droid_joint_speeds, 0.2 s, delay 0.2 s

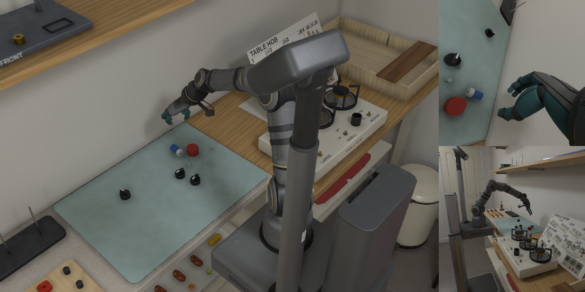R joints 41 28 32 94 21 32 -97, 579 -81 165, 31 -29 -90, 56 83 -7, 38, tips 13 14 105, 18 65 105, 3 64 105. Torso joints 584. Base. Camera -404 714 1159, 53 -53 -66, -72 -69 -3

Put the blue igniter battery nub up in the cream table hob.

[0.29, 0.14, 0.31, 0.03, 0.07, 0.12, -0.72, 0.54, 0.000, 0.000, 0.000, 0.000, 0.000, 0.000, 0.000, 0.000, 0.000, 0.000, 0.000, 0.000, 0.00]
